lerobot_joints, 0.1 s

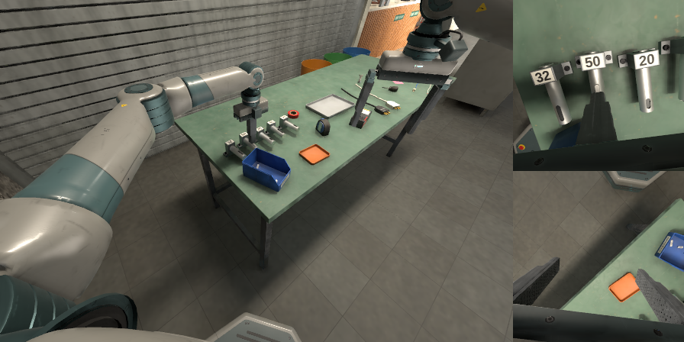R joints 107 32 -89 85 -76 101 -126, 657 -191 277, 0 0 -100, 0 100 0, 128. L joints 88 23 -89 59 88 -89 -92, 774 208 67, 0 0 -100, 78 -62 0, 0. Torso joints 637. Camera 135 20 564, 67 18 -72, 25 -97 0
{"right_j1.pos": 107.1, "right_j2.pos": 32.1, "right_j3.pos": -88.9, "right_j4.pos": 84.8, "right_j5.pos": -76.5, "right_j6.pos": 101.3, "right_j7.pos": -125.7, "right_grip.pos": 100, "left_j1.pos": 87.8, "left_j2.pos": 23.4, "left_j3.pos": -89.1, "left_j4.pos": 59.2, "left_j5.pos": 88.2, "left_j6.pos": -88.6, "left_j7.pos": -92.5, "left_grip.pos": 0, "t1.pos": 637.4}

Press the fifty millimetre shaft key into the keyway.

{"right_j1.pos": 106.9, "right_j2.pos": 32.1, "right_j3.pos": -88.9, "right_j4.pos": 85.0, "right_j5.pos": -76.6, "right_j6.pos": 101.1, "right_j7.pos": -125.7, "right_grip.pos": 100, "left_j1.pos": 87.4, "left_j2.pos": 23.2, "left_j3.pos": -89.6, "left_j4.pos": 59.0, "left_j5.pos": 88.2, "left_j6.pos": -87.8, "left_j7.pos": -92.5, "left_grip.pos": 0, "t1.pos": 639.7}
